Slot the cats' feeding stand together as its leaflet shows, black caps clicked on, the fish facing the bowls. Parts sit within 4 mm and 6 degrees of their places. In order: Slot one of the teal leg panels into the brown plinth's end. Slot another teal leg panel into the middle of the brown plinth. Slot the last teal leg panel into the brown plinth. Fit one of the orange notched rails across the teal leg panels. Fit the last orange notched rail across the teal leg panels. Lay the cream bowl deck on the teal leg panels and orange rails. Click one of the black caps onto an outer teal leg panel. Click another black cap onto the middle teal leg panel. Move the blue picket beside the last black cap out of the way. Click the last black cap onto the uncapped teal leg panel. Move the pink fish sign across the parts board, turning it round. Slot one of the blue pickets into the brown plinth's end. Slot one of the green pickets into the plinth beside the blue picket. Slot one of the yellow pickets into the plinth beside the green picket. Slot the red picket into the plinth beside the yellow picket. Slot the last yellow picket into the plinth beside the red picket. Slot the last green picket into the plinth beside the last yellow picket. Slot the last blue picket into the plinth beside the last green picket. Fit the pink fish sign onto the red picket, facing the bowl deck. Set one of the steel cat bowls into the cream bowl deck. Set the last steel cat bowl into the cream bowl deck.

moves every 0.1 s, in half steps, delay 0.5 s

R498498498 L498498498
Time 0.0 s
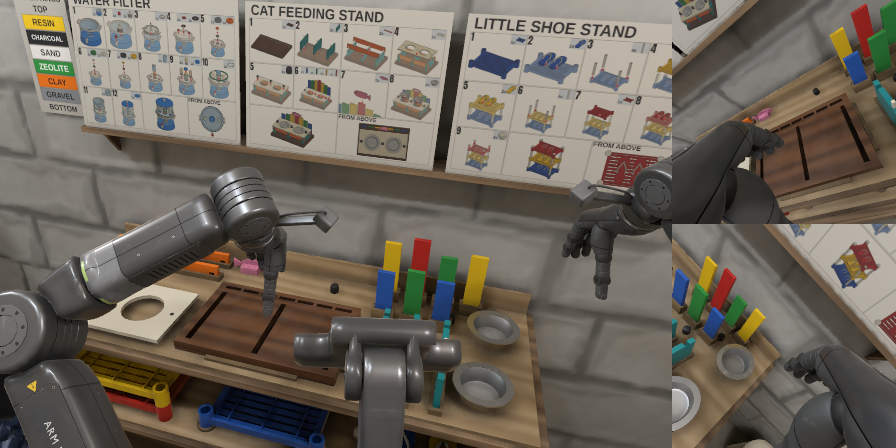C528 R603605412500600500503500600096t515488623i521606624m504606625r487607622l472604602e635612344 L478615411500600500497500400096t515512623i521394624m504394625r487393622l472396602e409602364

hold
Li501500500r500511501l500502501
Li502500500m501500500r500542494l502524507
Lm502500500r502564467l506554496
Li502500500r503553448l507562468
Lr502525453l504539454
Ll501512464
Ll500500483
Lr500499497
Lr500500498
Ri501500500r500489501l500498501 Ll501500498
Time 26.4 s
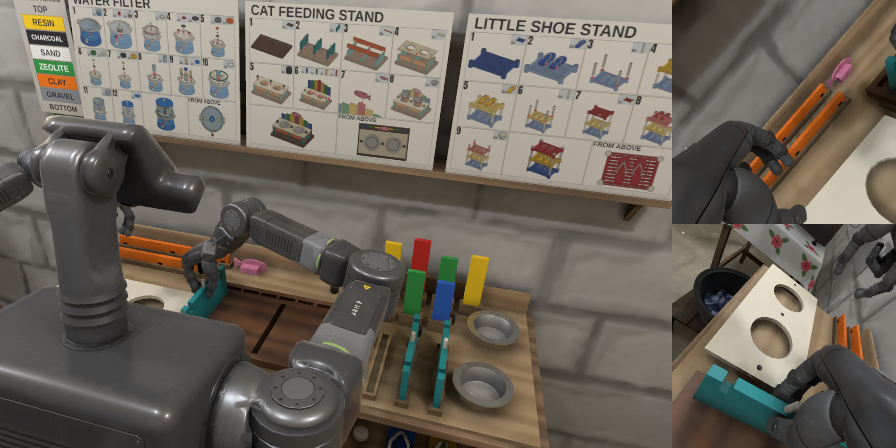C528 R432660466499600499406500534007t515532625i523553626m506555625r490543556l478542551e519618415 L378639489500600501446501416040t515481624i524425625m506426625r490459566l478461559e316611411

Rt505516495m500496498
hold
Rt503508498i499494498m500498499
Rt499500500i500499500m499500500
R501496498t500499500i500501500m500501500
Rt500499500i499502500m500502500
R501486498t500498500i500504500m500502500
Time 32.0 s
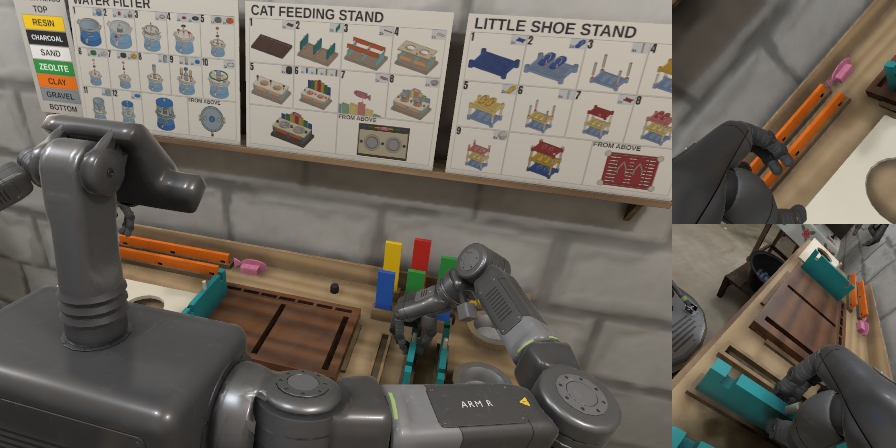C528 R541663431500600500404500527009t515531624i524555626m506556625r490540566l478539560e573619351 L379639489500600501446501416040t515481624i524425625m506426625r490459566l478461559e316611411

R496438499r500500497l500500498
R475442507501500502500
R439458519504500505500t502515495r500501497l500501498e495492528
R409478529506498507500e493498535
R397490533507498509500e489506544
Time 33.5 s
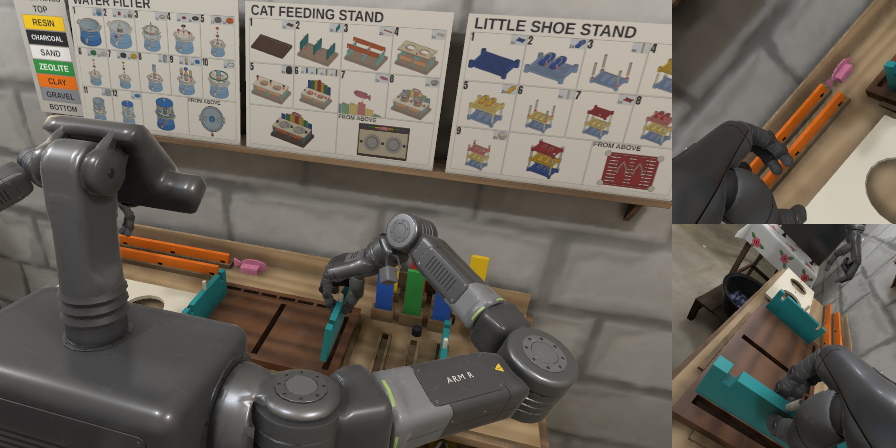C528 R500650445489599508404487526007t515534624i523556626m506556625r490542556l478542551e566621374 L379639489500600501446501416040t515481624i524425625m506426625r490459566l478461559e316611411

R469520509
R490512501
hold
hold
R501496498502500499500
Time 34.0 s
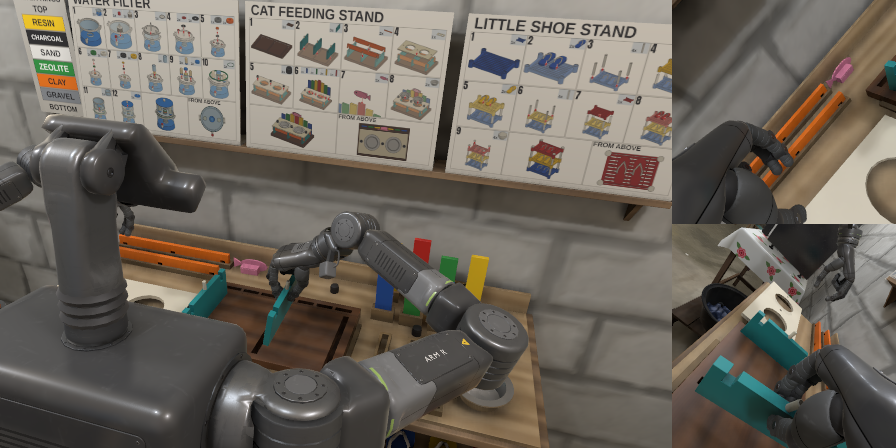C528 R474651454482598513405479525007t515534624i523556626m506556625r490542556l478542551e556623388 L378639489500600501446501416040t515481624i524425625m506426625r490459566l478461559e316611411

hold
hold
hold
hold
hold
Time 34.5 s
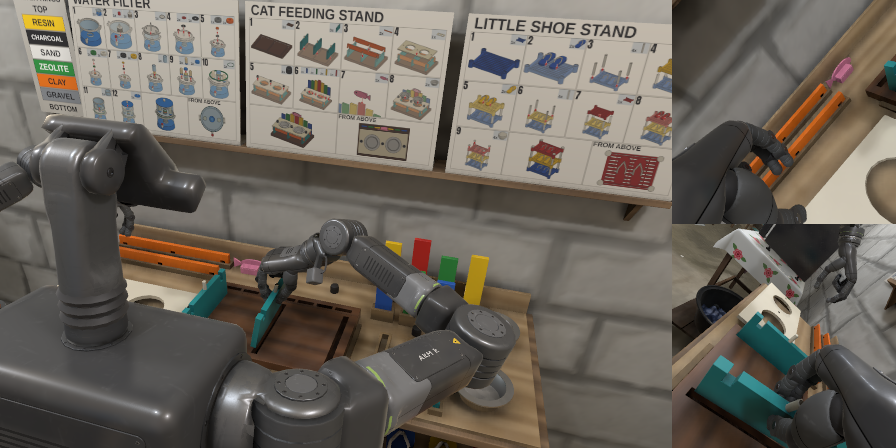C528 R472653455481597514406478525007t515534624i523556626m506556625r490542556l478542551e556625388 L378639489500600501446501416040t515481624i524425625m506426625r490459566l478461559e316611411

R504498499
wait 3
R501506496501498502500
R501516496
R501514496500498500500
R503506497
R505502496
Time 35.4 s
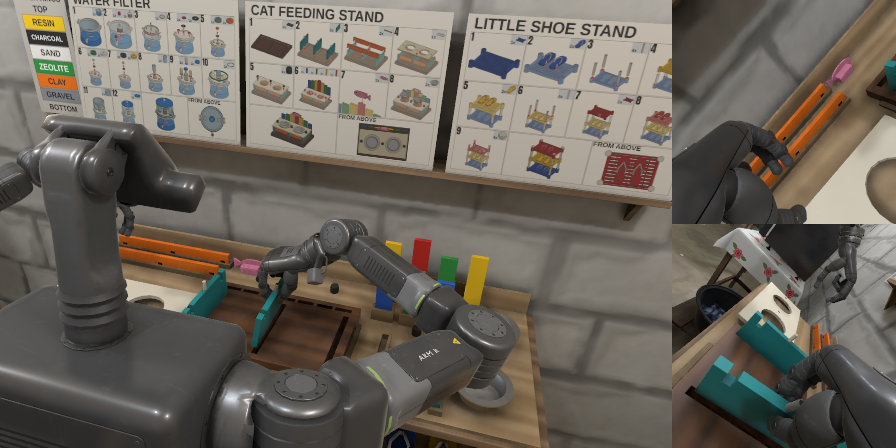C528 R472653455481597515406478525007t515534624i523556626m506556625r490542556l478542551e556625388 L378639489500600501446501416040t515481624i524425625m506426625r490459566l478461559e316611411

R507500496
R505498496499500498500
R503498495498500494500
R493500496496502487500
R485500498495502481500t500515495m499493497r499501500
